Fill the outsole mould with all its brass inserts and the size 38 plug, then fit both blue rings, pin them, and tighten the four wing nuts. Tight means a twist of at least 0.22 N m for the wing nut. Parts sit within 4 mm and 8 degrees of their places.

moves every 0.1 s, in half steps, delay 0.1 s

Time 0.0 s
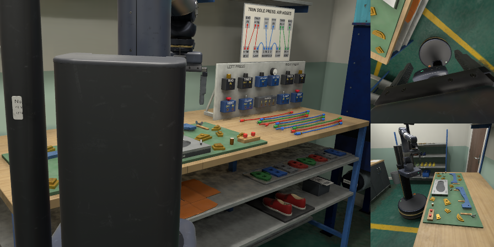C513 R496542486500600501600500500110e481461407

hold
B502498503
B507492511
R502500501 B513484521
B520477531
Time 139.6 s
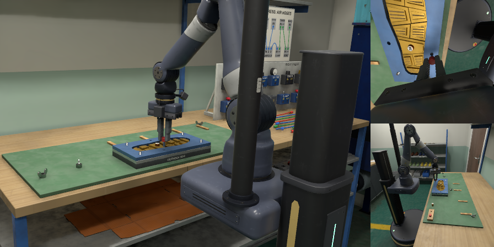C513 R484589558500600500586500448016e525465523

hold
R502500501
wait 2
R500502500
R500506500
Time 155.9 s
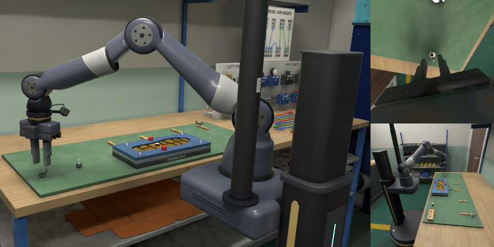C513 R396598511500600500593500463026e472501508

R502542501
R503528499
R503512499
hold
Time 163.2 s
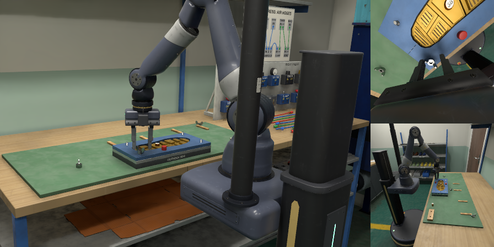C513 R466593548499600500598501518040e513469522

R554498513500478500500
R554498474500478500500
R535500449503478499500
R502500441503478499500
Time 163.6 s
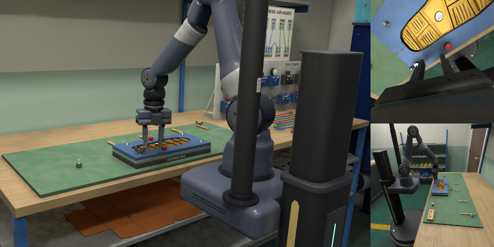C513 R475593550499600499595501533040e518467523

R472500456500478500500
R449498487498478499500
R445500520498478499500
R454500553499478502500
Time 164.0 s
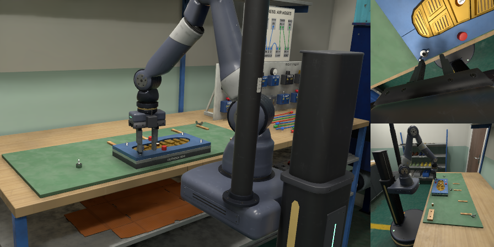C513 R470593541500600501588500548039e516467519

R481500567499478502500
R515500559499478502500
R542500531502478501500
R559498499502478501500
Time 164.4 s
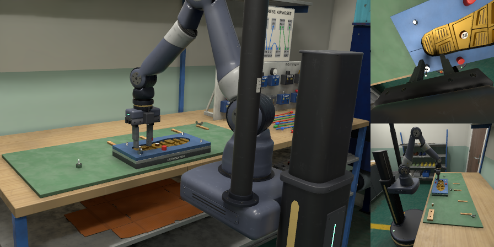C513 R467593553499600499577501564041e512470525

R551498467500478500500
R530500445500478500500
R495500448501478498500
R460500463501478498500
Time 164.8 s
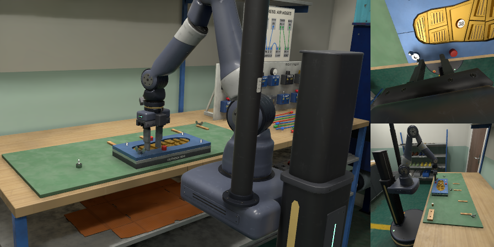C513 R475593546499600500565501576039e518467522

R440500495498478499500
R436500529497478501500
R457500553499478502500
R490500561499478502500
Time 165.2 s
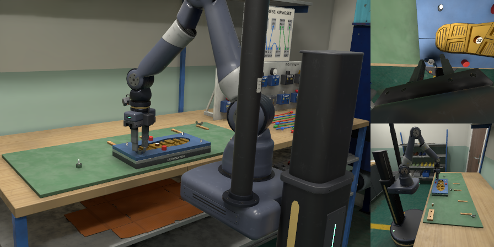C513 R464593546500600500554500584040e512470522

R526498547502478501500
R555498523502478501500
R560498490502478501500
R547500460500478500500
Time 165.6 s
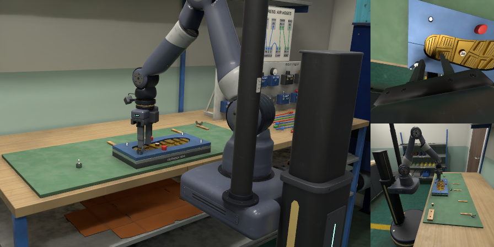C513 R469593555499600500537501593040e513470526

R516500448501478498500
R478500451500478500500
R455500470498482499500
R451500501
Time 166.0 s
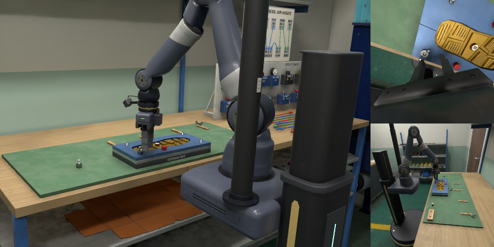C513 R469594545499600500521500598039e516468522

R464500510
R495504494
R511504483
hold
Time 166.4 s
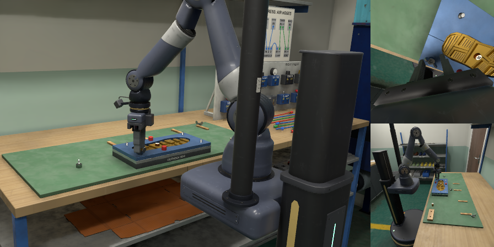C513 R464594545500600500519500598040e511470522

hold
R502500501
hold
R502504501500502500486
R502512501500506500500
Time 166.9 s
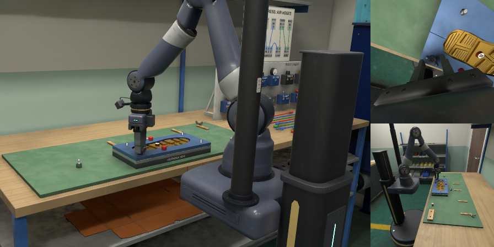C513 R465595544500600500520500598040e512470522

R502512501500506500475
R503506499
hold
hold
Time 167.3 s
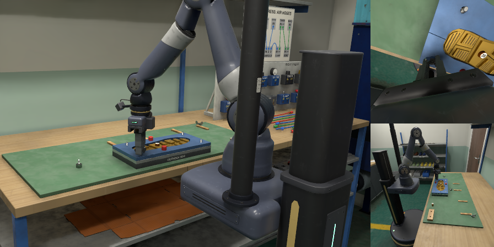C513 R465596544500600500523500597018e510470522

R502502501500518500500
R502502501500552500500
R502502501500576500500
R502502501500584500500
